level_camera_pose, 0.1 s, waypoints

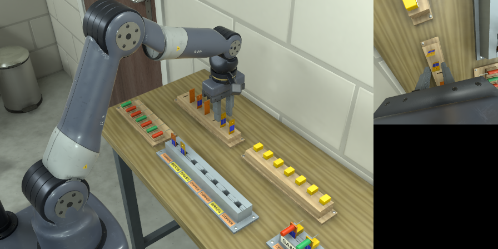R 69 757 988, 0 100 0, -82 0 -57, 30. Base. Camera 827, -3 62 78, 100 4 0
R517689497500600500418500443030 B500500500

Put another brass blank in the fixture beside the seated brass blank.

R517689497500600500417500444000
